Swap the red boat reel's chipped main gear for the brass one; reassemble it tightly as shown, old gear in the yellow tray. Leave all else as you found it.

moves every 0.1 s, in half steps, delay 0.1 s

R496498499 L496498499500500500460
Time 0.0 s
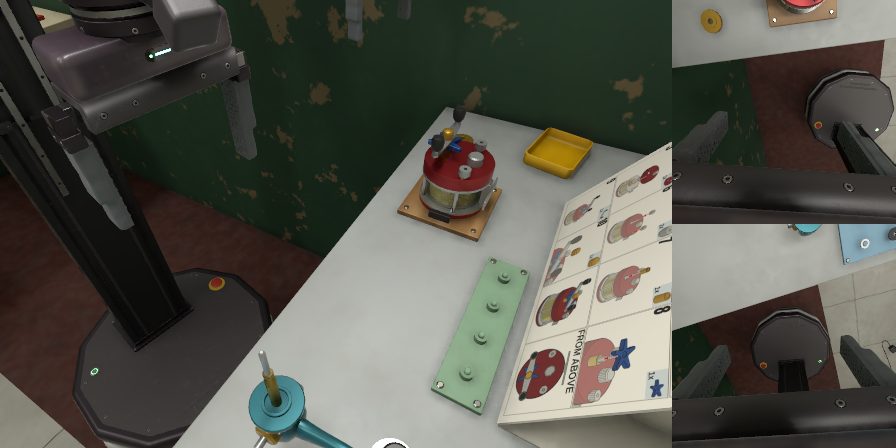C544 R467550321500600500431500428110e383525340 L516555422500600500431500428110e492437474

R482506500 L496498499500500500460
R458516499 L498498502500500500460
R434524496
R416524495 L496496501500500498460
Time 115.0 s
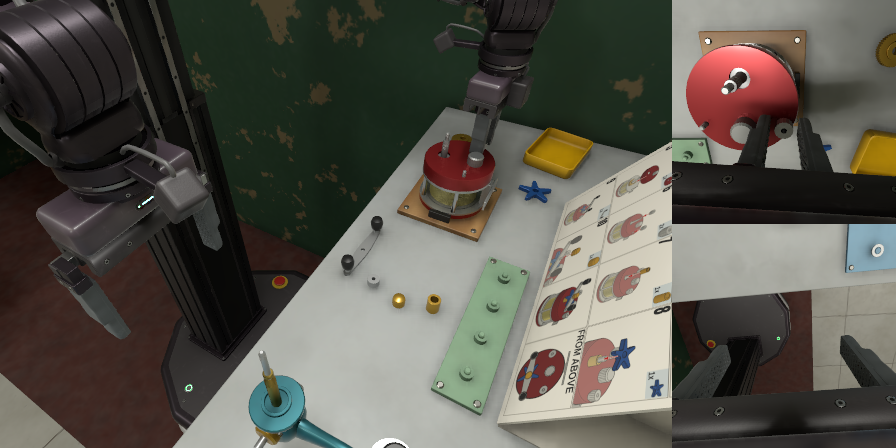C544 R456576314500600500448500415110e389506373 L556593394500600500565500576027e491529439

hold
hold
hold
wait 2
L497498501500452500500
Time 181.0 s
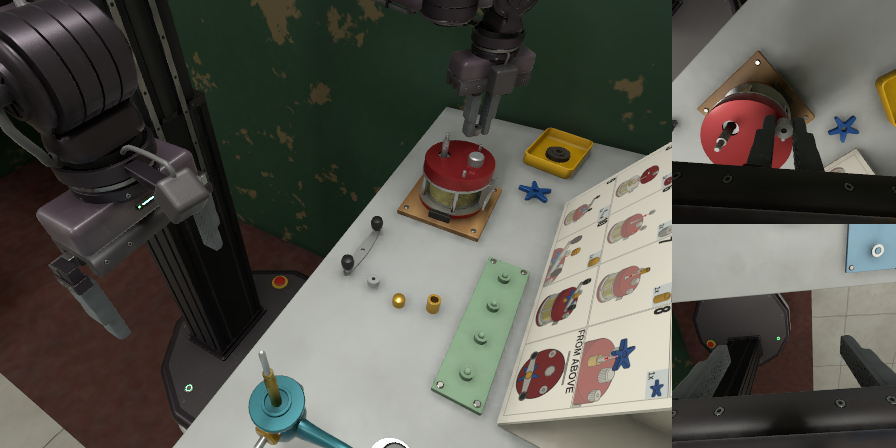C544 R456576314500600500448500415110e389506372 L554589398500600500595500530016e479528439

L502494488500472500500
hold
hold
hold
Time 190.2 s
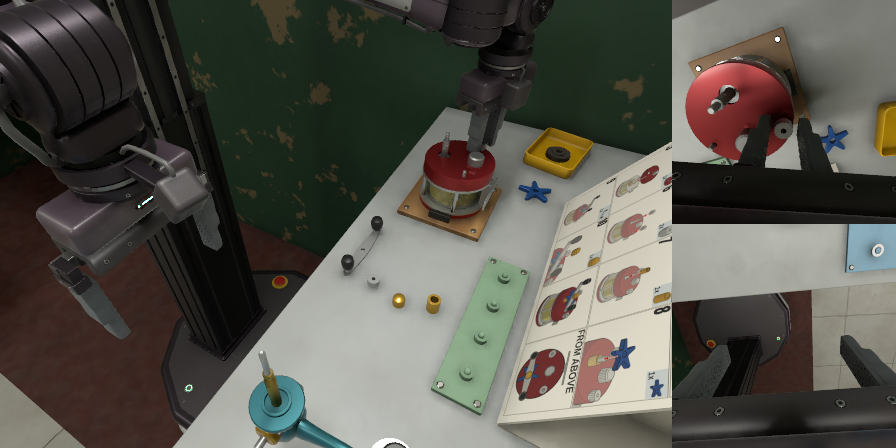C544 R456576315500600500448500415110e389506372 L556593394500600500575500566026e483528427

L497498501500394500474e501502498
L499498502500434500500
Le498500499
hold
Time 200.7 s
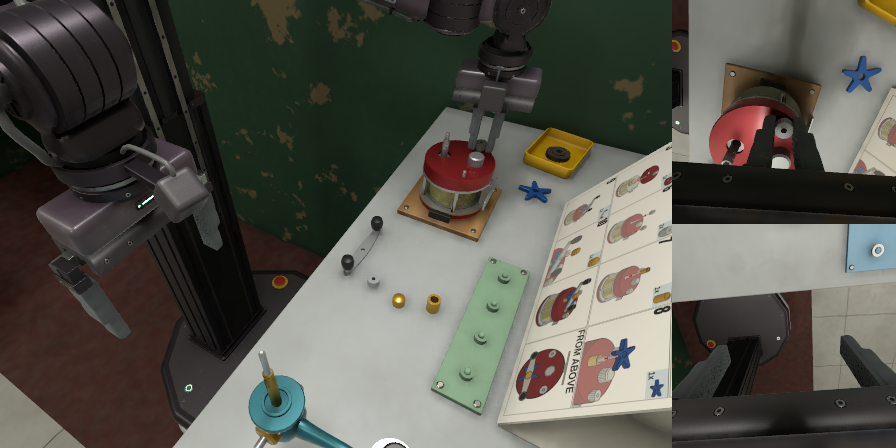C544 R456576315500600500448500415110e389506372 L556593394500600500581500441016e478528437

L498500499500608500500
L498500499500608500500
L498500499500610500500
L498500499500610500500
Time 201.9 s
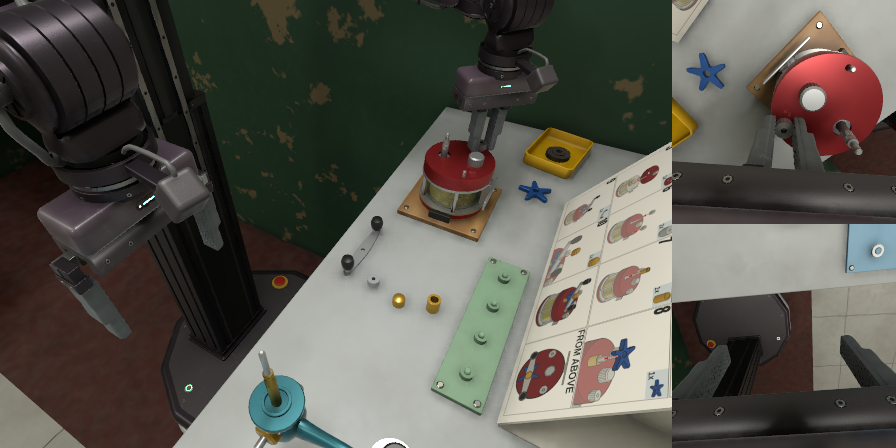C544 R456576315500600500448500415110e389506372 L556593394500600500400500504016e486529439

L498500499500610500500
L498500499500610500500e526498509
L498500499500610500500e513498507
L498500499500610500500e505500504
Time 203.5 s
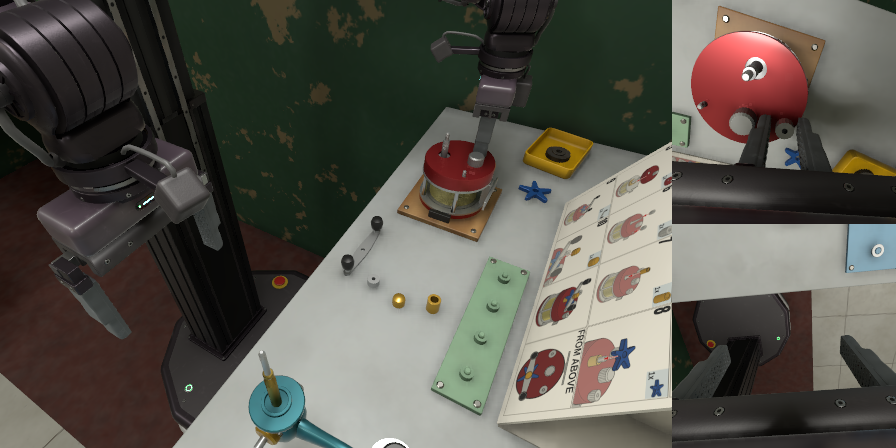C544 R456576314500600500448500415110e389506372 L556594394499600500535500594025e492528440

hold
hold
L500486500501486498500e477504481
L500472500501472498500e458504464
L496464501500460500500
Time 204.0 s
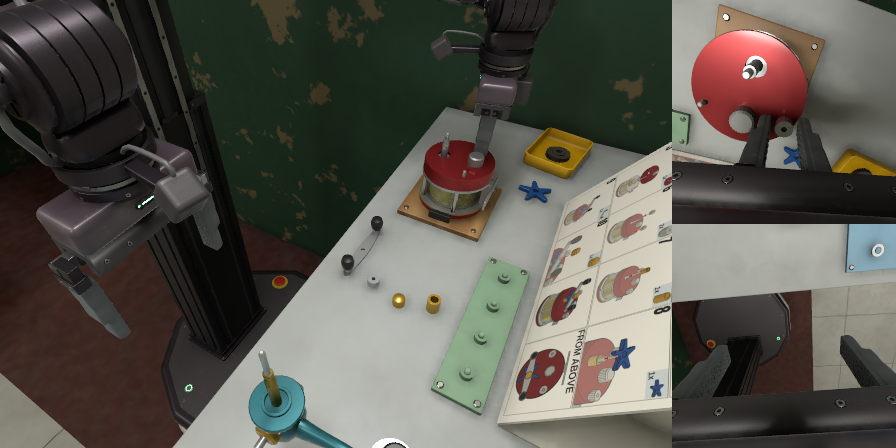C544 R456576315500600500448500415110e389506373 L556592394500600500528500596025e487529436

L494460500500450500504
L482460485500446500500
L469464468500446500500
L450480449500448500500
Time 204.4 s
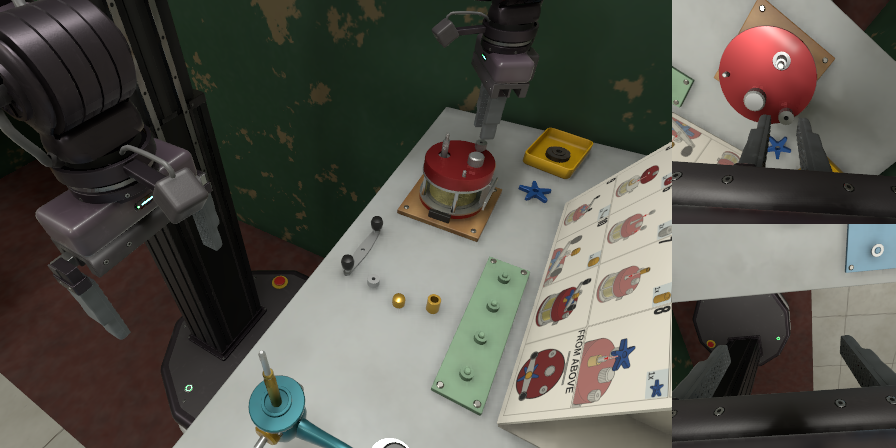C544 R456576314500600500448500415110e389506372 L554584392500600499495501600025e480528429

L436498435500448500500
L431512431502448501500
L432518429500448500500
L434524430498446499500
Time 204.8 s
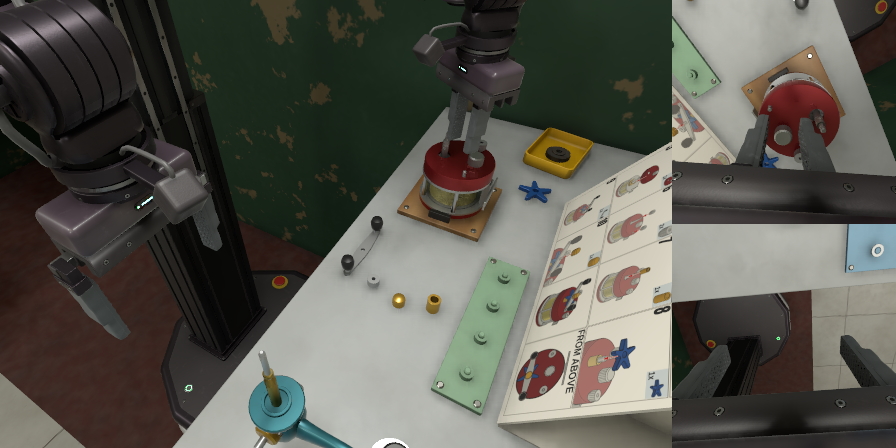C544 R456576314500600500448500415110e389506372 L539583376500600500451500587029e478528436

L434530430498446499500
L433532432500448500500
L434536434499448502500
L436542435497448501500
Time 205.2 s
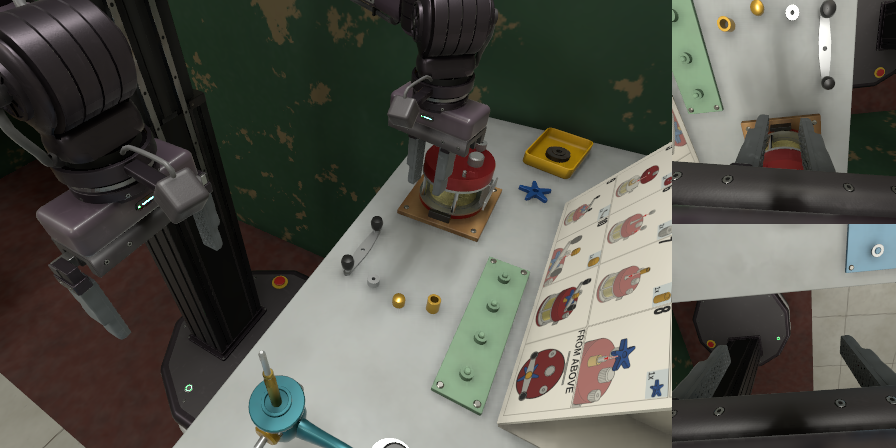C544 R456576314500600500448500415110e389506372 L526589363501600501423500564029e484528440

L440546436498446499500
L447548445498446499500
L455550454498450499500
L470542470498458499500
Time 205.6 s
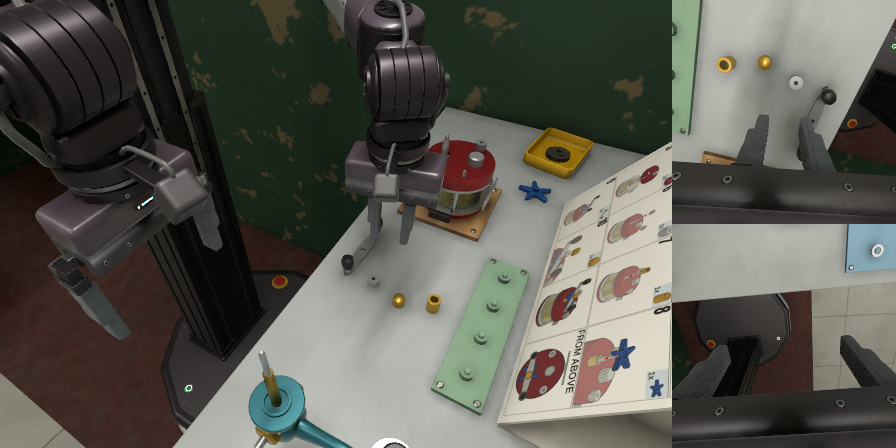C544 R456576314500600500448500415110e389506372 L513600349500600500404500527029e490529434

L484530486497466501500
L495516496499482502500
L497504501500494500500
hold
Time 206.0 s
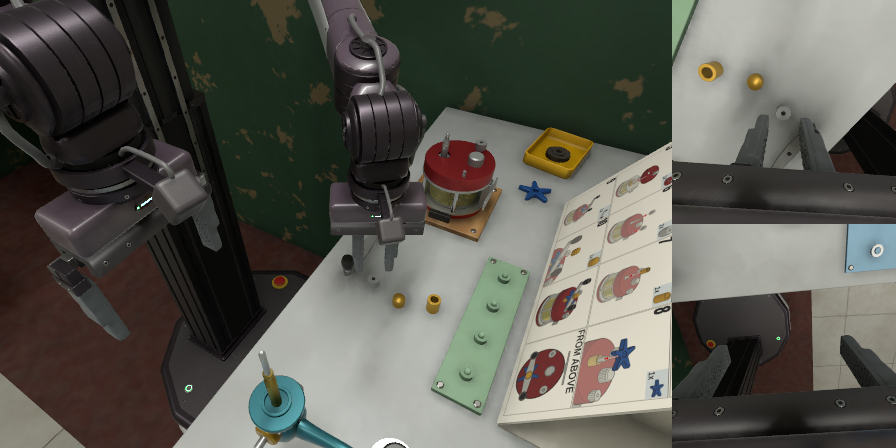C544 R456576314500600500448500415110e389506372 L509607344500600500400500503029e489529429

hold
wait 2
L499500502
L501500503
hold
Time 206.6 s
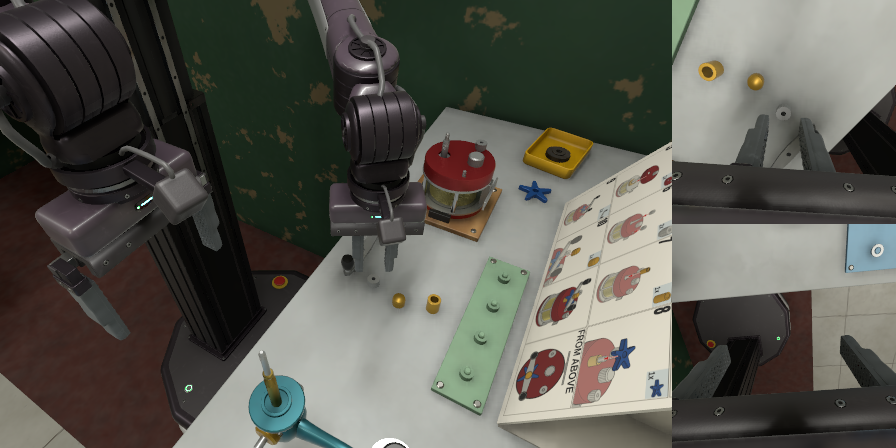C544 R456576314500600500448500415110e389506372 L509607344500600500400500502029e490529430

hold
hold
L499516502
L499532502
L497536501
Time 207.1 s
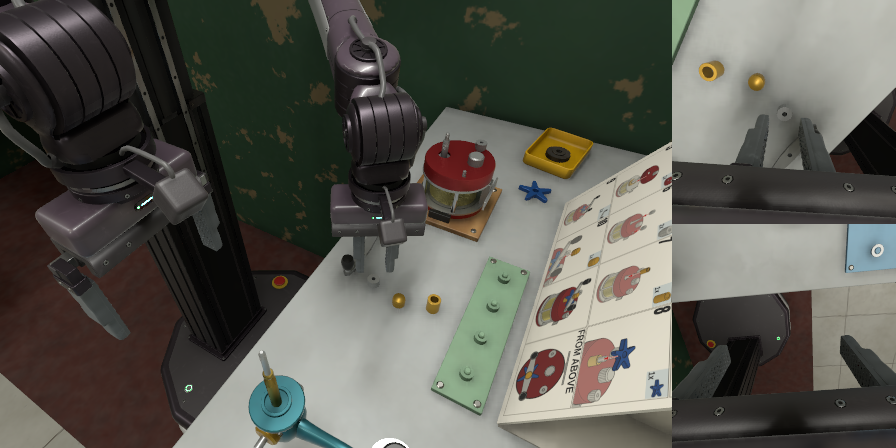C544 R456576314500600500448500415110e389506372 L509609345500600500400500502029e490529429

L497532501
L499522502
L499514502
L499508502
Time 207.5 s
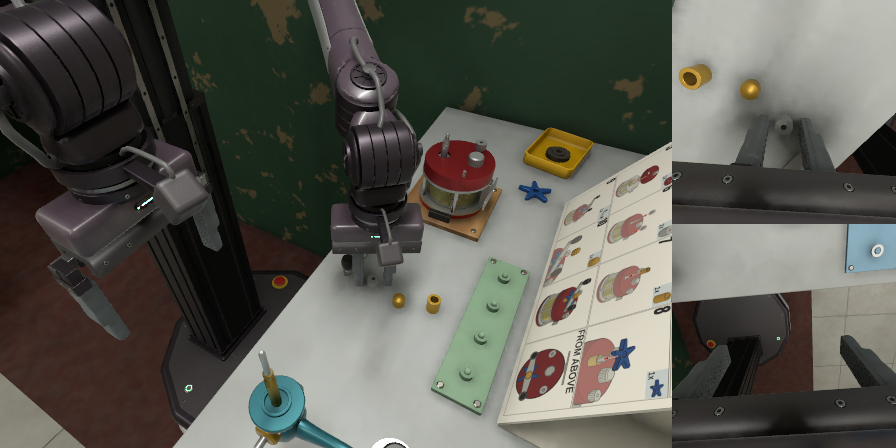C544 R456576314500600500448500415110e389506372 L509616345500600500400500502029e491529427

hold
hold
L499498502500500500470
hold
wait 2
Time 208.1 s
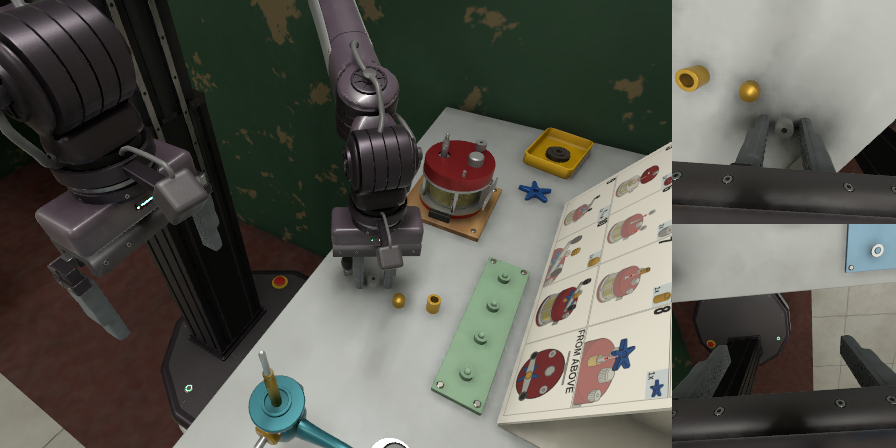C544 R456576314500600500448500415110e389506372 L509617345500600500400500502029e491529426

hold
hold
hold
hold
L499492502500474500500
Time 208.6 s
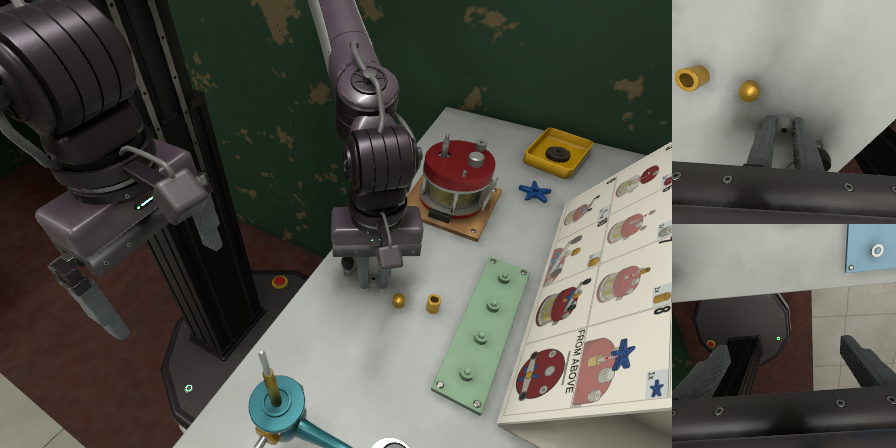C544 R456576314500600500448500415110e389506372 L509617345500600500400500502016e491529426

L501482503500444500500
L506476508498420499500
L515474518500404500500
L525472526500398500500
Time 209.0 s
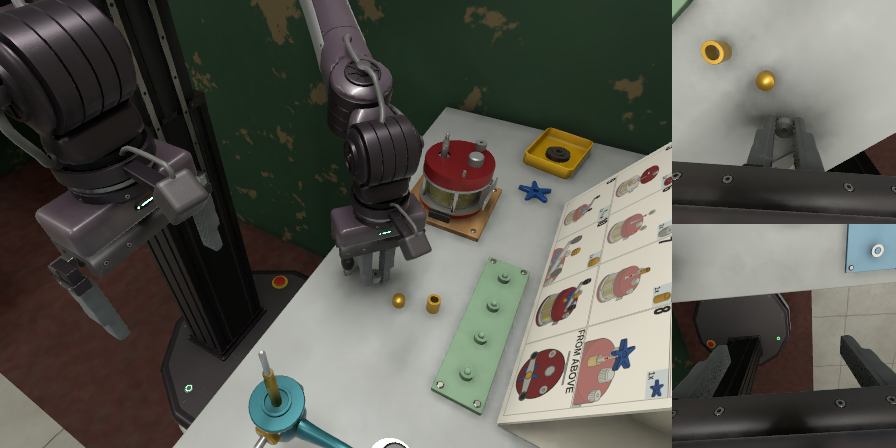C544 R456576314500600500448500415110e389506372 L510614345500600500407500464016e487529427

L532468530500398500500
L539466535500396500500
L542466538501396498500
L541466540503398499500
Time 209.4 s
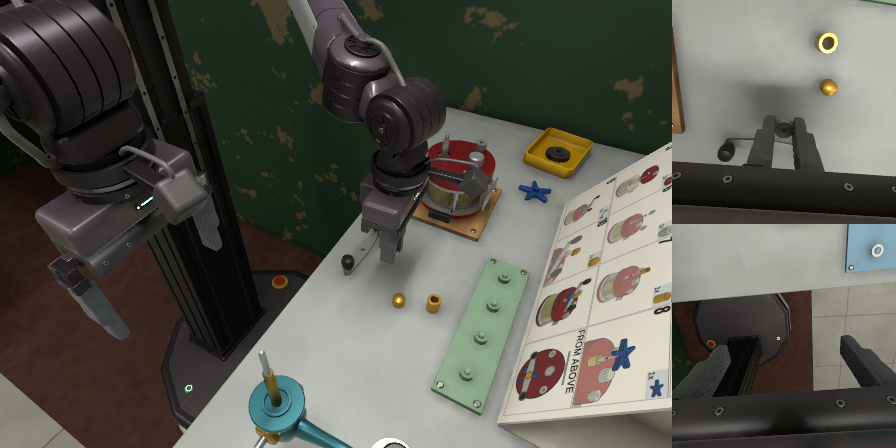C544 R456576314500600500448500415110e389506372 L518606352500600499471499404016e479528429

L541466540500398500500
L541466540500398500500
L541466540502396501500
L544468539502398501500
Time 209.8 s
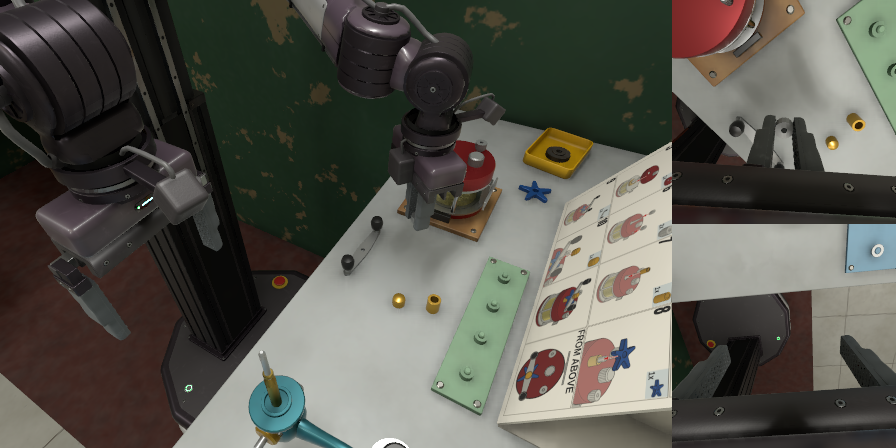C544 R456576314500600500448500415110e389506372 L527599360500600499540499408016e478528429

L545468539501398498500
L544468539501398498500e532502505
L542470538500398500500e541504523
L537474534500396500500e538502530
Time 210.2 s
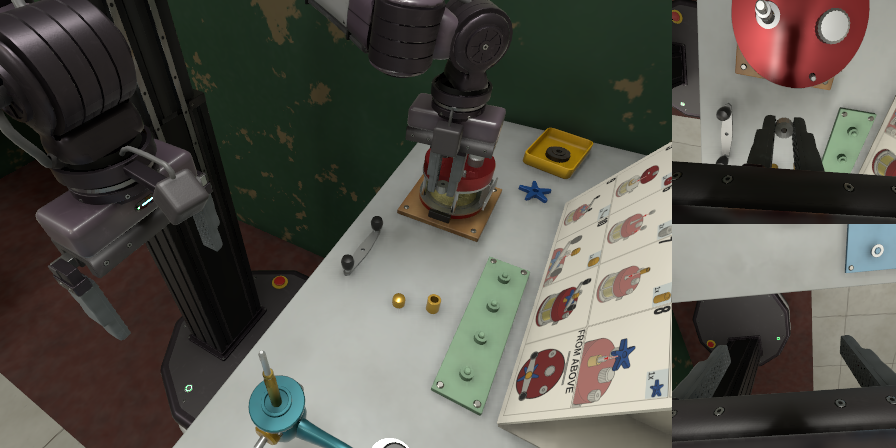C544 R456576314500600500448500415110e389506372 L536592369500600500594500465015e482529428

L532478530500400500500e529500527
L525484526500416500500e517500519
L519490519500434500500e511500512
L511494512500464500500e507500505
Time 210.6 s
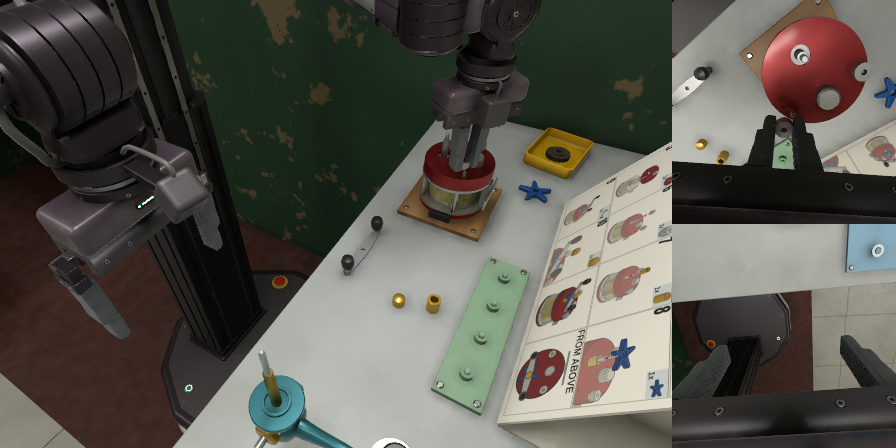C544 R456576315500600500448500415110e389506373 L544588375500600500593500537015e489529434

L503496503500490500500e502500501
hold
L497500501
L497500501500500500500
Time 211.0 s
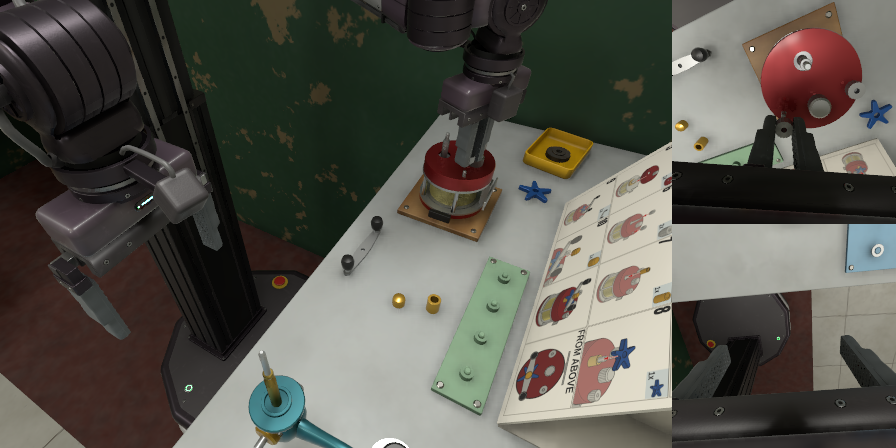C544 R456576314500600500448500415110e389506373 L545587377500600500585500552015e489529435

hold
hold
L499508502
L499516502
L497516501
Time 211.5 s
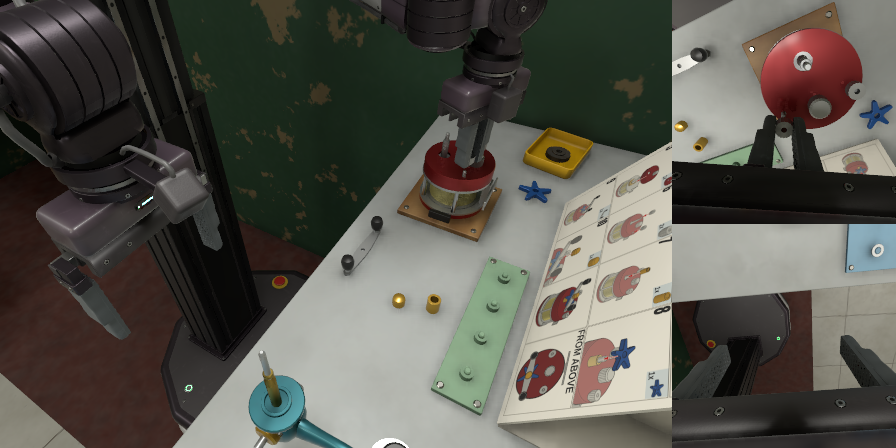C544 R456576314500600500448500415110e389506372 L545588377500600500585500552015e489529434

L497510501501494498500
L499506502501470498500
L499506502500446500500e491500482
L498506499500434500500e492500487
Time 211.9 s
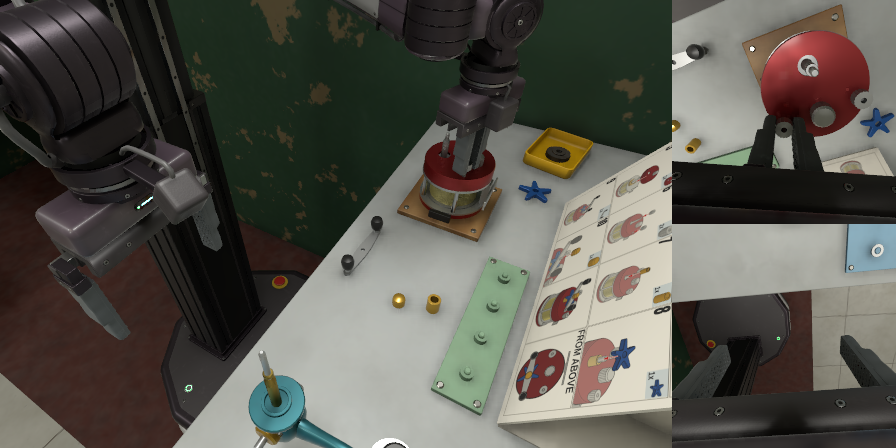C544 R456576314500600500448500415110e389506372 L545591377500600500580500561015e486529430

L497504501500432500500e493500489
L499502502500434500500e495500490
L499502502500438500500e498500493
L499500502500462500500
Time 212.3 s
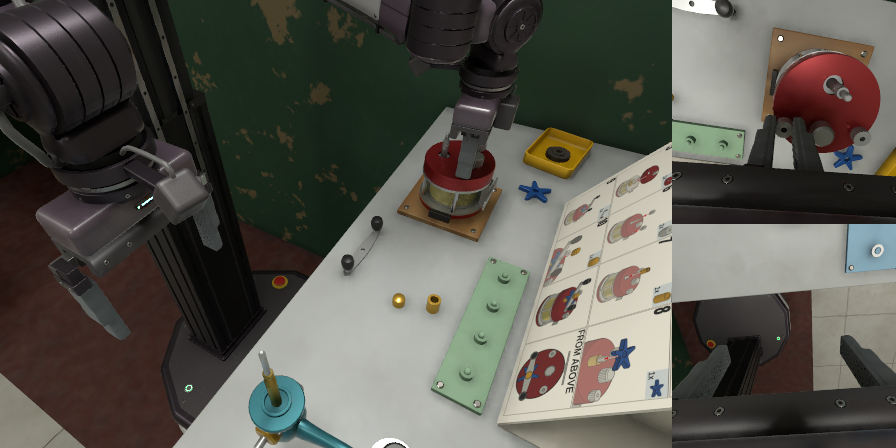C544 R456576314500600500448500415110e389506372 L545592377500600500539500592015e484528428

hold
hold
L497504501
L497510501500508500500
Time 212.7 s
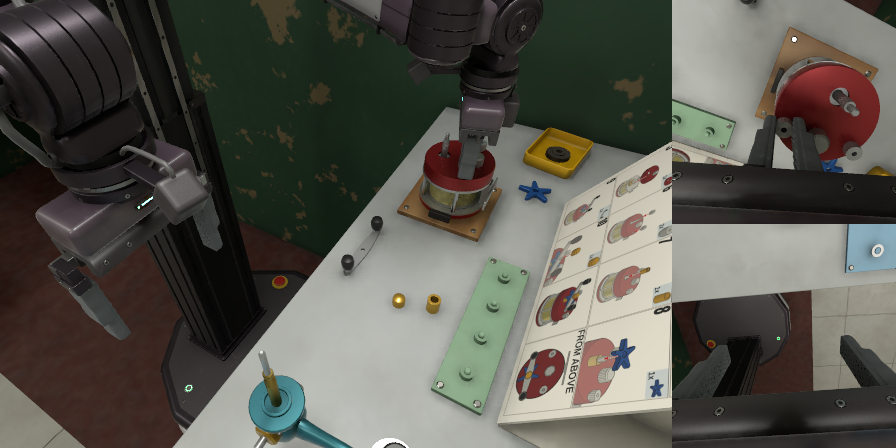C544 R456576314500600500448500415110e389506372 L545592377500600500523500597015e484529427

L499506502500548500500
L499506502500592500500
L499506502500612500500
L499506504500616500500
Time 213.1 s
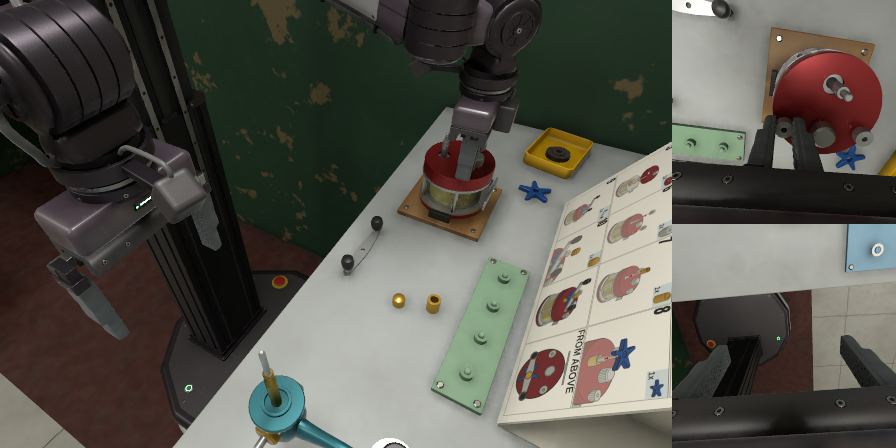C544 R456576314500600500448500415110e389506372 L545593377500600500556500583015e483529429

L499506504500614500500
L499506504500614500500
L499506504500616500500
L499506504500616500500
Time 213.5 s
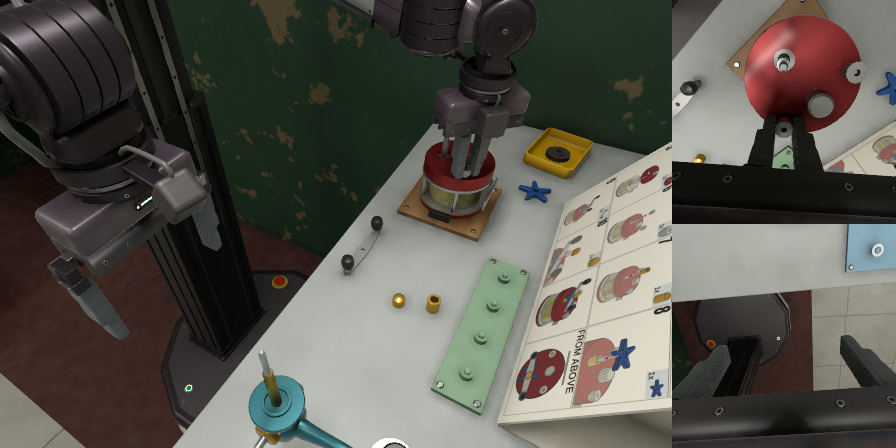C544 R456576314500600500448500415110e389506372 L545593377500600500599500510015e482529435

L499506504500616500500
L499506504500616500500
L499506504500616500500
L499506502500616500500
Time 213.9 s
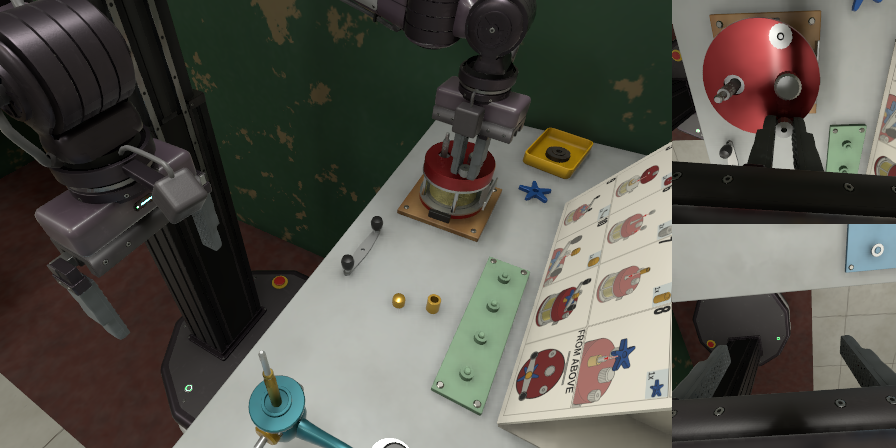C544 R456576314500600500448500415110e389506372 L545593377500600500571500430015e480528438

L499506502501614498500
L499506502501614498500
L499504502500616500500
L499504502500616500500
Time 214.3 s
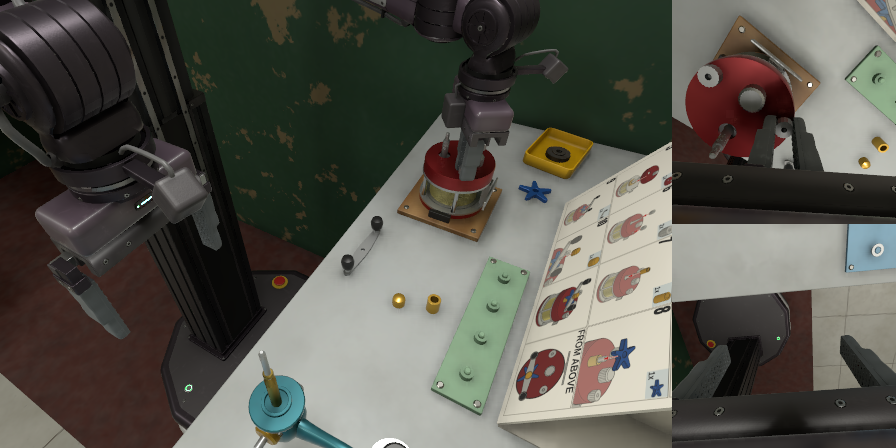C544 R456576315500600500448500415110e389506372 L545593377500600500492500400015e481528439

L499504502500614500500
L499504502500616500500e525502496
L499504502500616500500
L499504502501614498500
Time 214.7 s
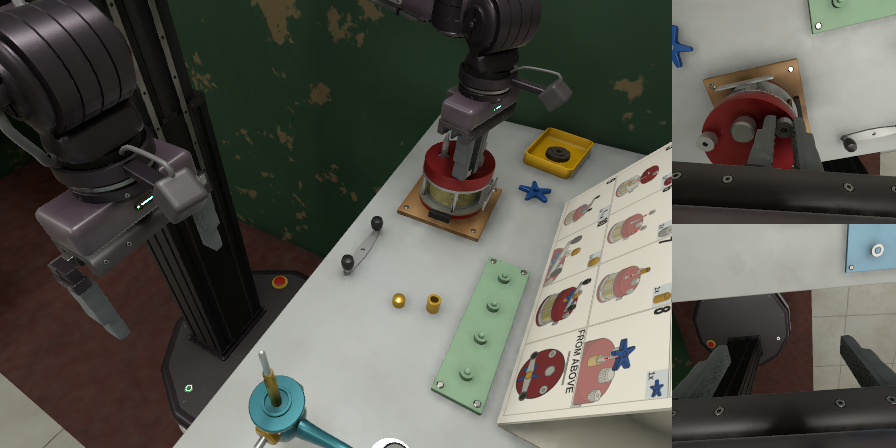C544 R456576314500600500448500415110e389506372 L545593377500600500418500443015e484529438

L499504502501616498500
L499504502500616500500
L499504502500616500500
L499504502501616498500e532498507
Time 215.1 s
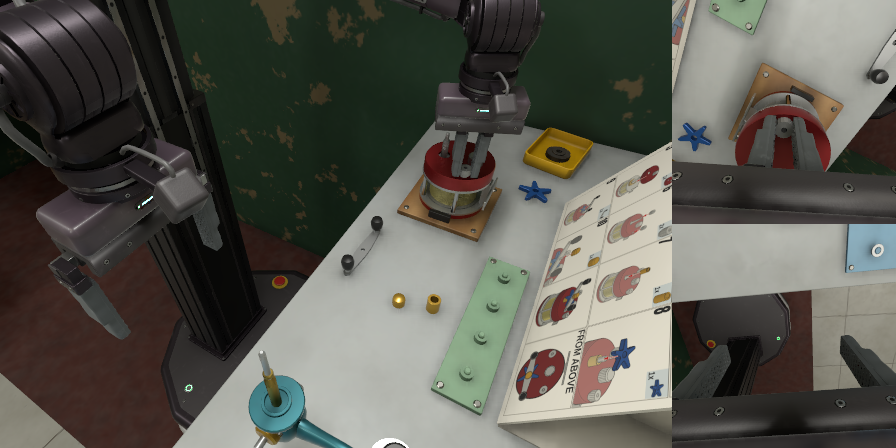C544 R456576314500600500448500415110e389506372 L545593377500600500403500526015e490529437

L499504502501614498500e518498509
L499504502501616498500e510498508
L499504502500616500500e507498509
L499502502500616500500e506498508
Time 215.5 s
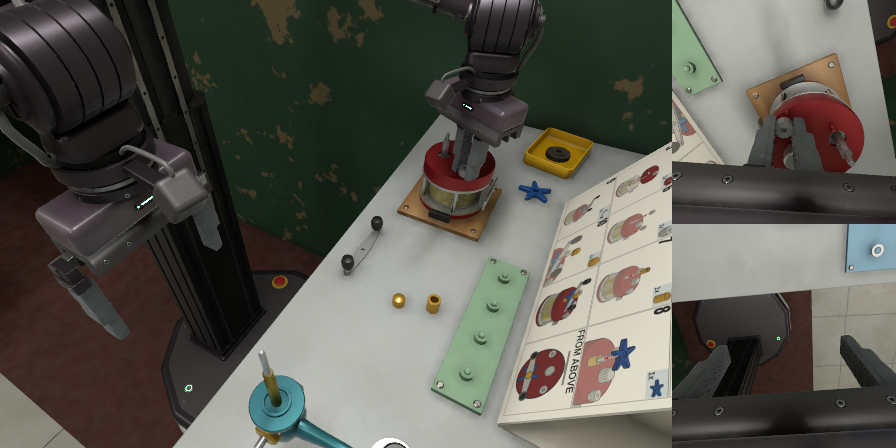C544 R456576314500600500448500415110e389506372 L545593377500600500459500591015e494529437

L497502501500616500500e502500507
L497502501500614500500e502502505
L497502501500614500500e502500505
L497502501500608500510e500500506
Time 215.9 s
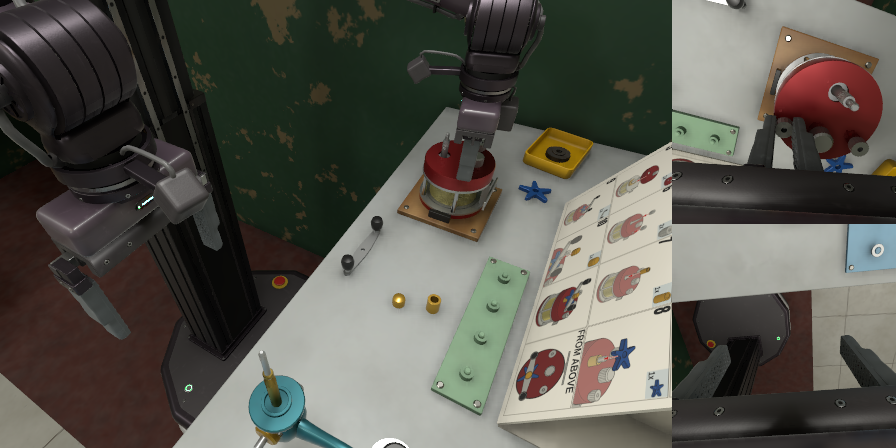C544 R456576314500600500448500415110e389506372 L545593377500600500543500590015e494528437

L499502502500568500500
hold
hold
L497500503
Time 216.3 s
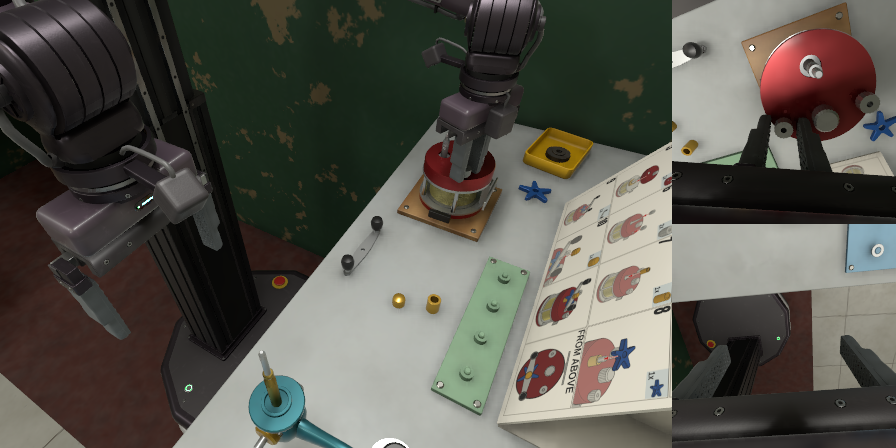C544 R456576314500600500448500415110e389506372 L545593377500600500582500557025e494528437

hold
L497498501
hold
hold
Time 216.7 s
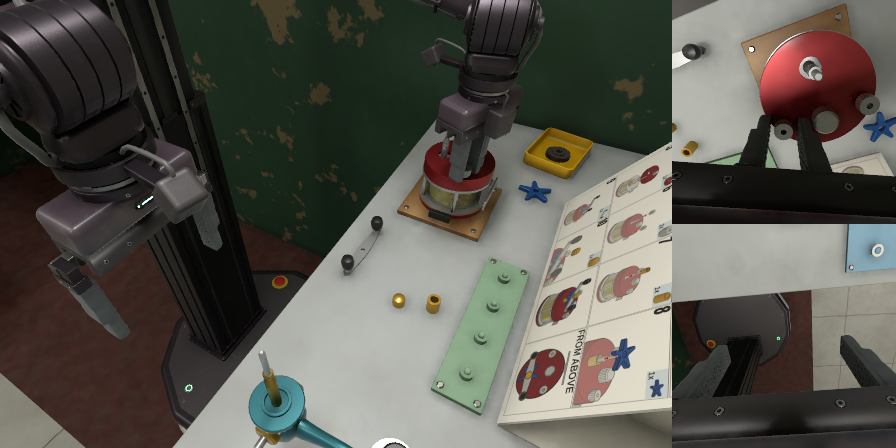C544 R456576315500600500448500415110e389506372 L545593377500600500582500557025e494528438

L500500500500452500500
L500500500500404500500
L497498501501388498500
L497498501501388498500
